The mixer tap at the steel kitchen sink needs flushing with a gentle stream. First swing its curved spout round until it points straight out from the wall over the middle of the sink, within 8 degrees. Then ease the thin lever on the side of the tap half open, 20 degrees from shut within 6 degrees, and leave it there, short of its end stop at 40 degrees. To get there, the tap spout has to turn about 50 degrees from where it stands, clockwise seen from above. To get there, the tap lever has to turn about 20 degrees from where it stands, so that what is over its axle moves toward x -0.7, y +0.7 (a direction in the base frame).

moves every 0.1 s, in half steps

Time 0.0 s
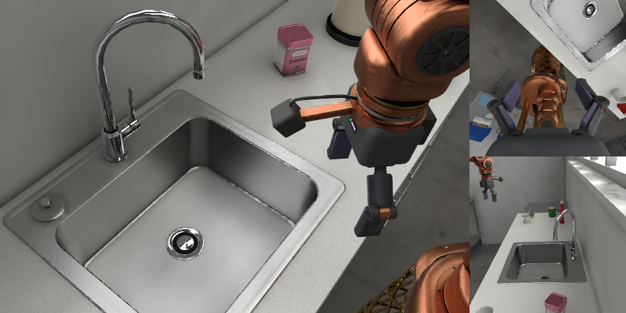C549 R542605329500600500486500599096e598547337

R500500500500500500460
R494504515500502503460
R485512538500504507460
R476520564499506514462
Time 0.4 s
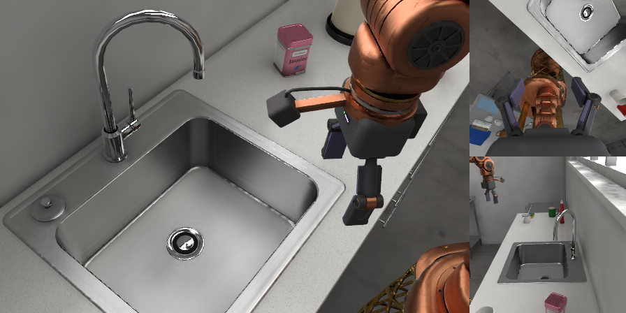C549 R539607334497600500488500599080e599547339

R469526584502506518500
R466530594500508520500
R465530596502508521500
R467528597501508523500
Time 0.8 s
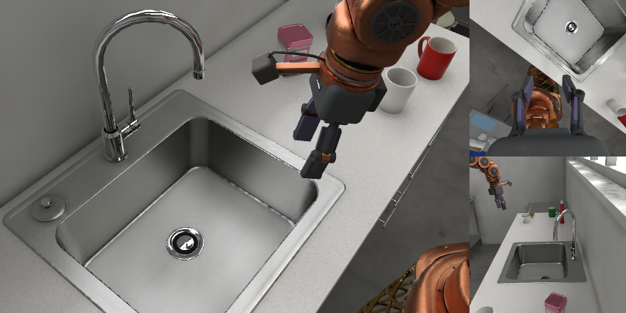C549 R533613351485599500493499600054e601549350

R467530597502508524500
R469530598501508523500
R470530597502508521500
R469532598502510521500
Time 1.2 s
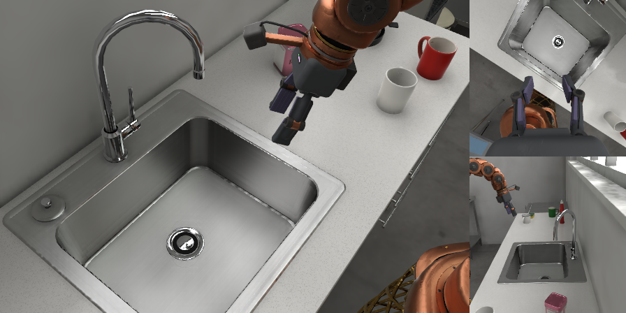C549 R525620374469595502499498600054e603554362

R467532597502510524500
R469530598502508524500
R469530598504508522500
R467532597504510522500
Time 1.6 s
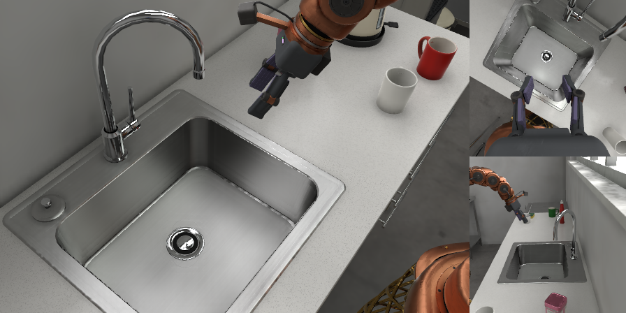C549 R518627394455589505506498600054e604560375

R467534597501510523500
R467534597501508523500
R465534596504508522500
R463536592504510522500
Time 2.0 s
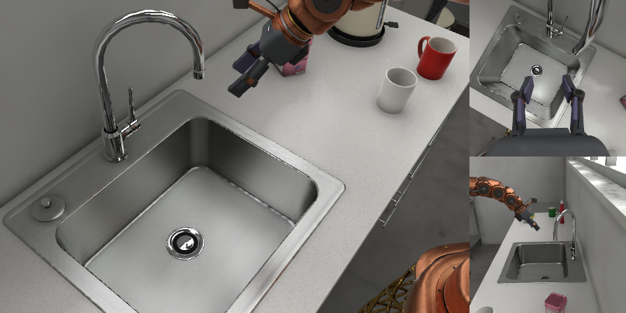C549 R511634415443582508512498599054e602568388

R457536590502510521500
R451540585502510521500
R442546574502508518500
R439542557504506515500
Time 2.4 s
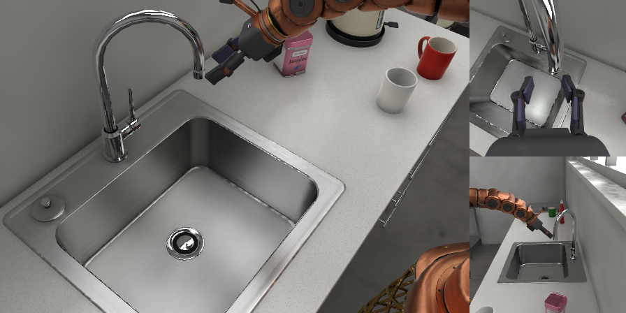C549 R500642431433574511517501598054e597579400

R446540537
R456536517502502504500
R469526509
R480516503
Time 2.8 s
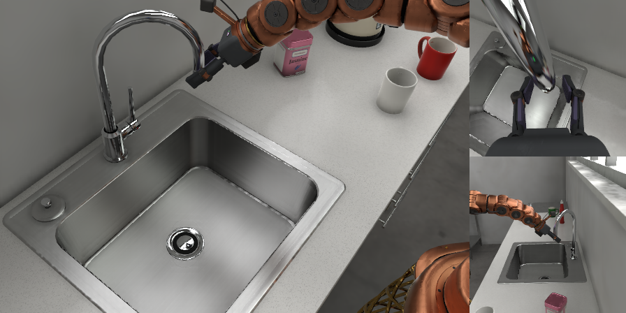C549 R492649435432572512518501598054e588586403

R492506501
hold
hold
hold
R500500500500500500466
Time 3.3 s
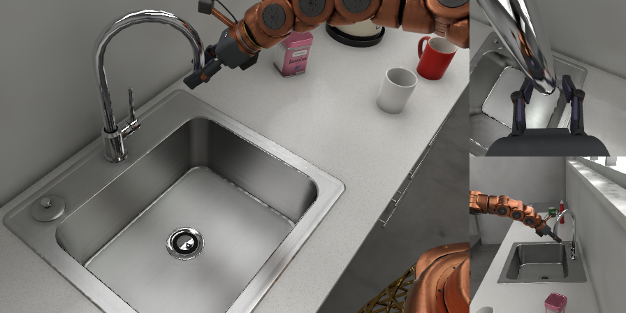C549 R491650435432572513519500598054e587587403

hold
hold
hold
hold
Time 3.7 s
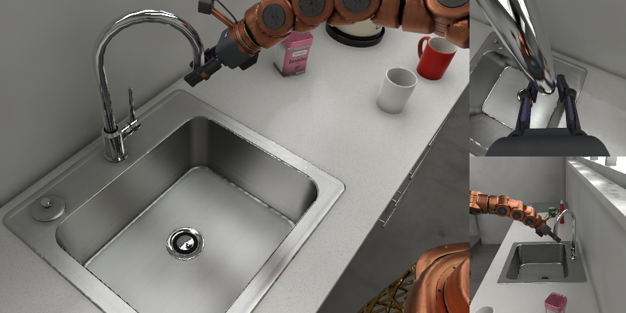C549 R491650435432572513518500598034e587587403

hold
hold
hold
R502500497
R503500482
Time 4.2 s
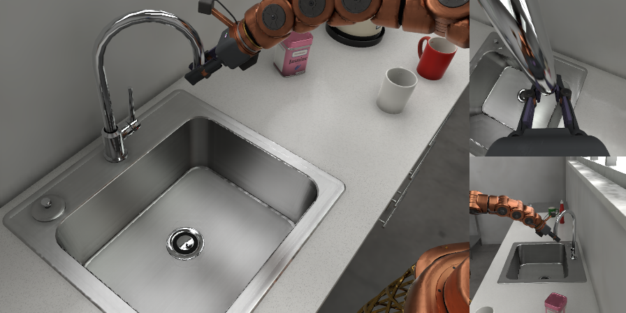C549 R491650435432572513519500598022e587586403

R506500465
R507500443500502500500
R504500429
R498500417
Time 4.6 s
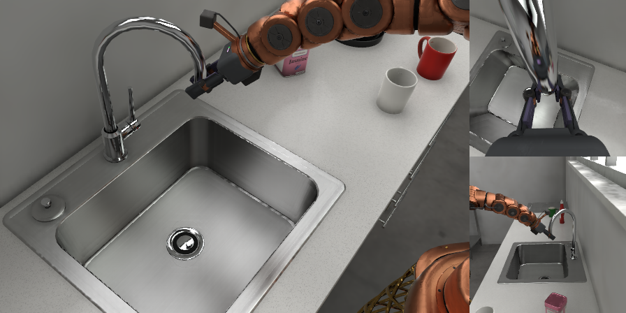C549 R492650423432571515520499598022e588582397

R492500413498500499500
R481500410
R473498414498500499500
R468498425498500499500
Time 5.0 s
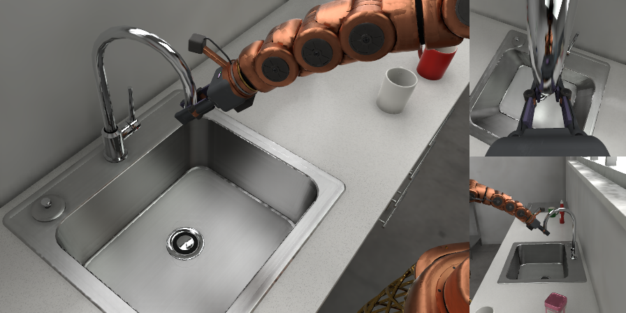C549 R488650405432572516522499598022e583576383

R470500436498500499500
R475500452
R481500469
R490500483499500502500
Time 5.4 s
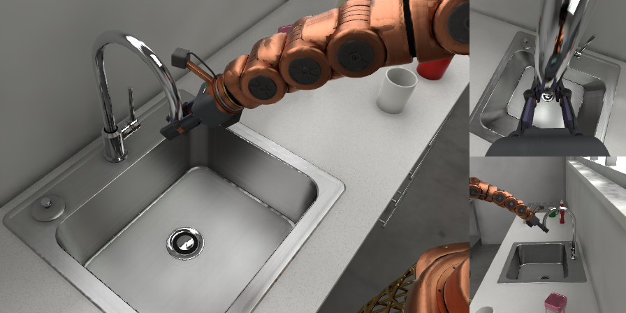C549 R483650396433572516523500597022e577574374

R496500495
hold
hold
R500500500500498500524
hold
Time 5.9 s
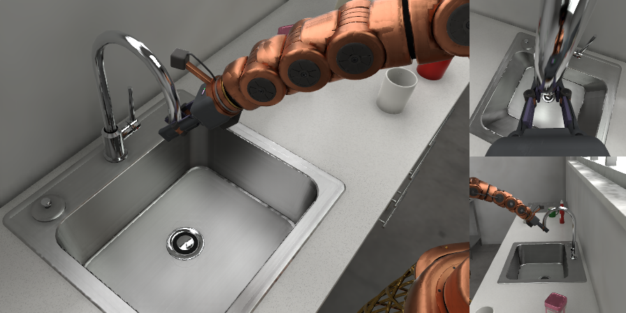C549 R483650396432572516523500597022e576574374

hold
hold
hold
hold
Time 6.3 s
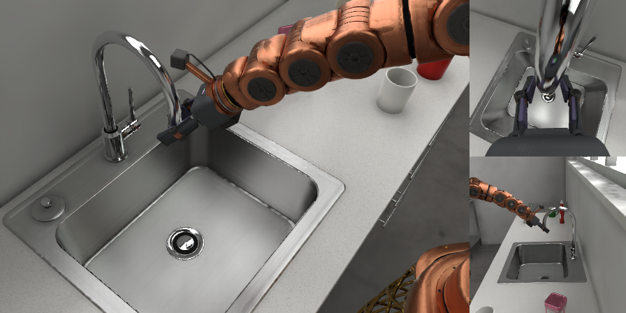C549 R483650396432572516522500597046e577574374

R503504500500500500508
R516524499500498497500
R526546504
R527562527499496494500
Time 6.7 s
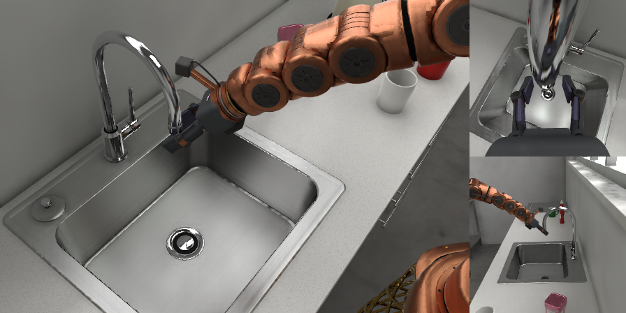C549 R486655396433572515521500598054e577576375

R520568551497494493500
R499554576497492493500
R478532588499492494500
R462516593500494493500
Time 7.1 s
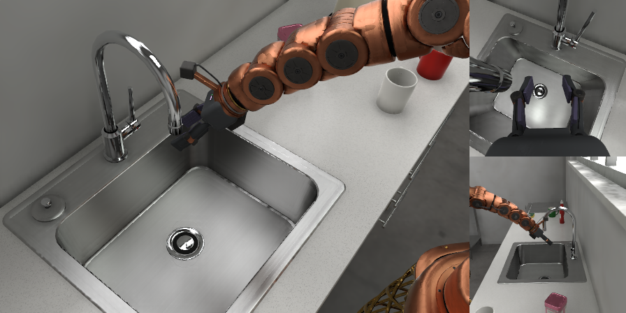C549 R486666410435576510516501599054e576586392

R453506589500496493486e451538544
R445498579502496494500e435528522
R437494570502496494500
R431494558504498495500e412526503
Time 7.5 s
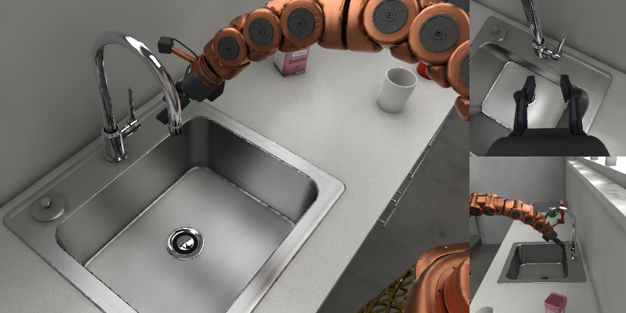C549 R476667428439579506511501599043e565594400

R426496548502498497500e408528498
R427506536502496497500e411536500
R432516522e426542501
R442522512502498501500e440548498
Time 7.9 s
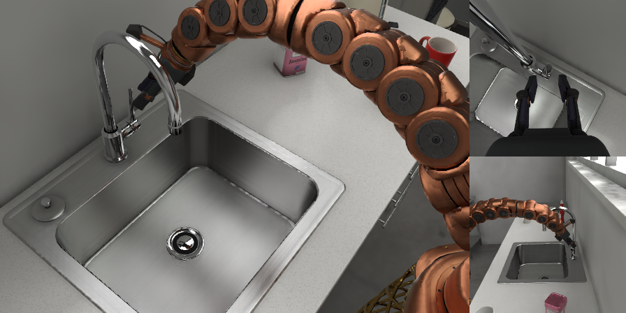C549 R463667436442581505509501600040e546602400

R456524506e457542498
R472520502502500501500
R486510499
hold
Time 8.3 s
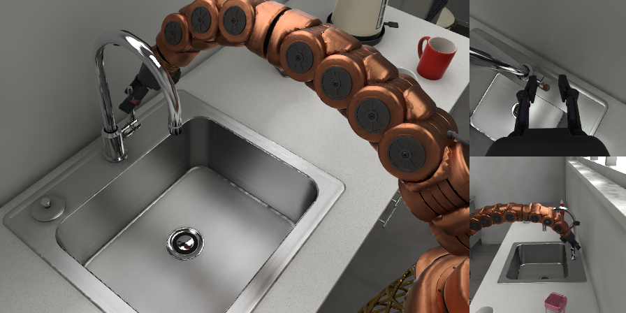C549 R456672438442581504508500600040e540609400

hold
hold
hold
hold
R500500500500500500466
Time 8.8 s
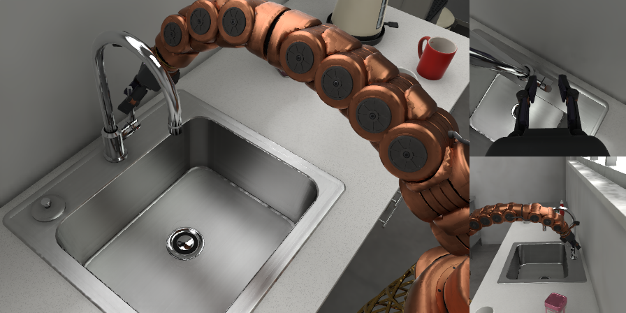C549 R455672437442581505508500600040e540609400

hold
hold
hold
hold
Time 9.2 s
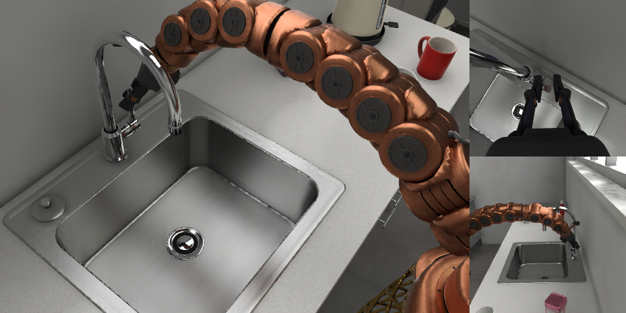C549 R455672437442581505508500600020e540609400

hold
hold
hold
hold
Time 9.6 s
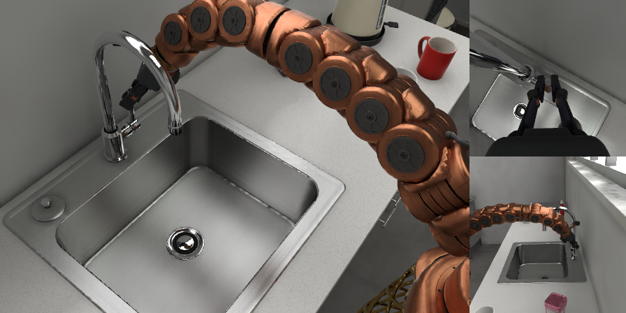C549 R455672437442581503508502600012e540609400

hold
R502500501
R504500501510502503500
R507500497514502508500
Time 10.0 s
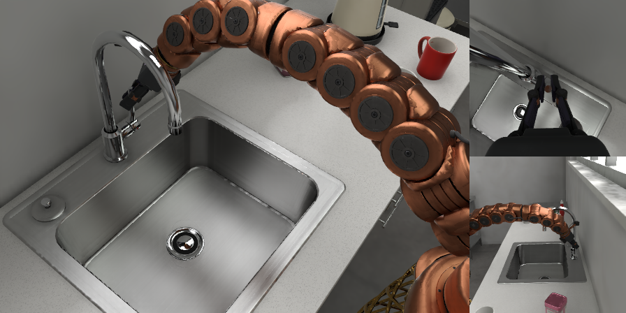C549 R455672437439579504509501600011e541609400

R511500495519500511500
R515500493521500512500
R516502492522500511500
R517502490523500509500
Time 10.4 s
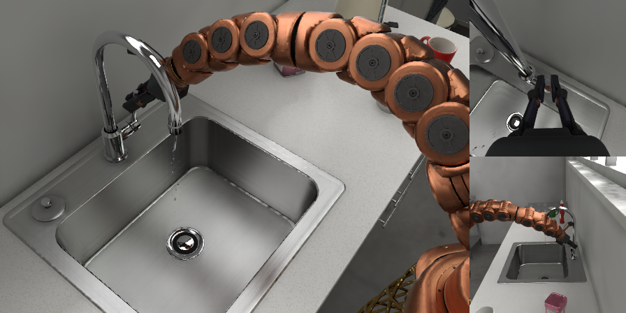C549 R458672435429569512510493599011e550605400

R516502492521500508500
R516502492521500505500
R512502494518500503500
R510502497514500501500
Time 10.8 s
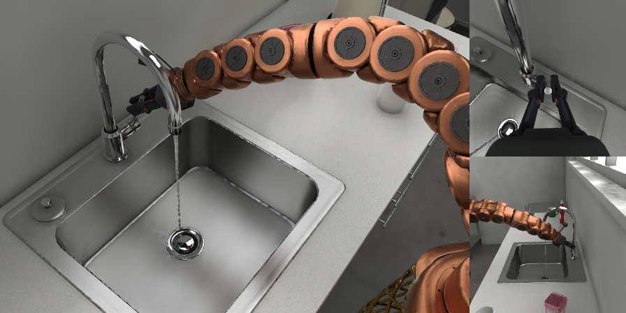C549 R460673433423562518511485598011e557606401

hold
hold
R504498501507500493515
hold
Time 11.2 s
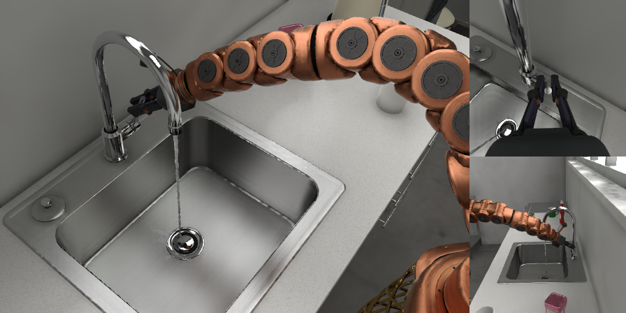C549 R460673433423561519511483598014e558606401

R503498502506502495500
hold
R500500500501500498515
R510492497
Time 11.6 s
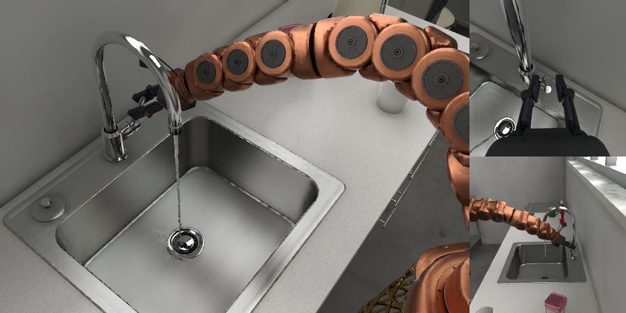C549 R461673433424562521511481598033e557604400

R527478493
R550460492
R570448492
R582444493
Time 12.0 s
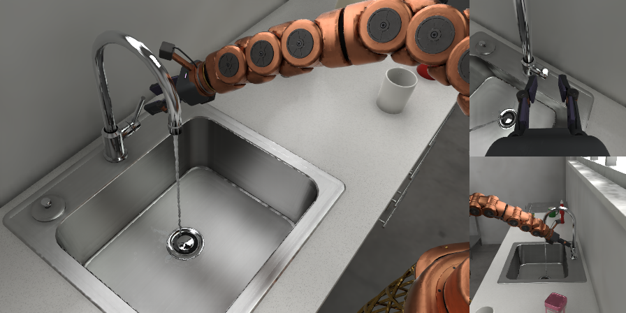C549 R473665432424561522512480597040e566596400

R585444495
R586444500
R586446503
R581452504
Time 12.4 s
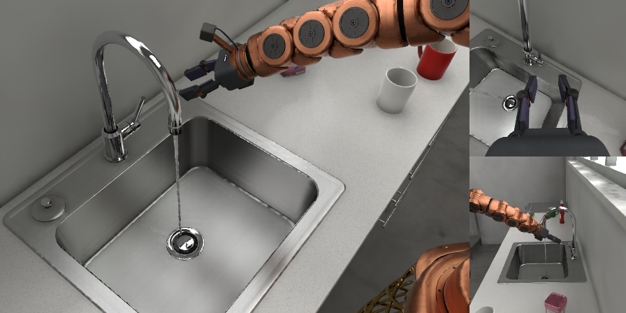C549 R491653432424561522512480597040e585585399

R568458505
R546474501
R519486501
hold
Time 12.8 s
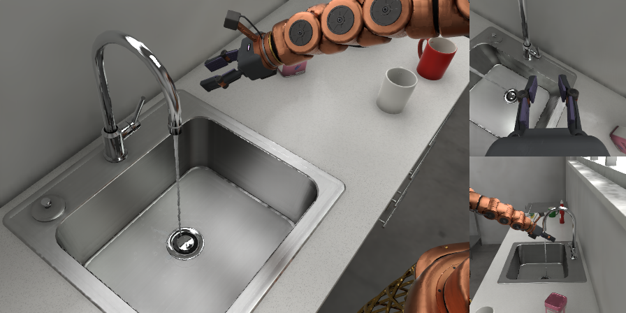C549 R499649432424561521511481597040e596581398

hold
hold
R501500498
hold
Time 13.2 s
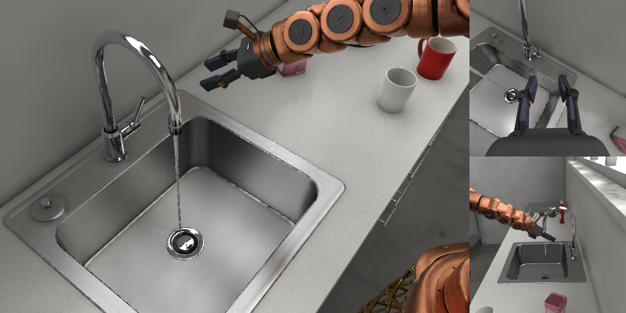C549 R499649432424562521511481598040e596581398

hold
hold
R501500498
hold
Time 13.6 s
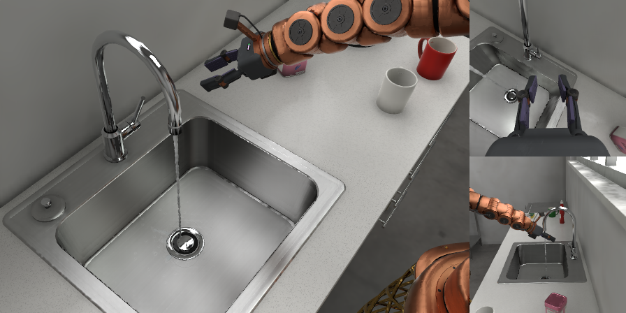C549 R499649432424562521511481598040e596581398

hold
hold
hold
hold
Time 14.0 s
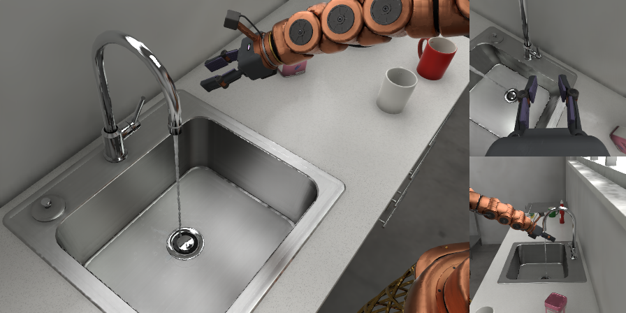C549 R499649432424562521511481598040e596581398

hold
hold
hold
hold
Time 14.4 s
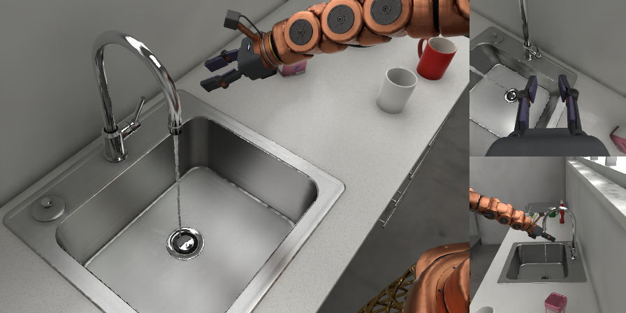C549 R499649432424562521511481598040e596581398

hold
hold
hold
hold
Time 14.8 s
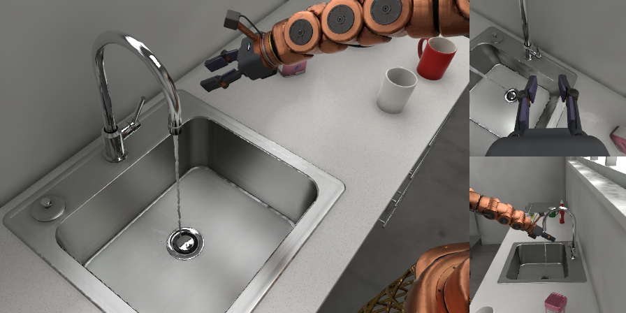C549 R499649432424562521511481598040e596581398

done
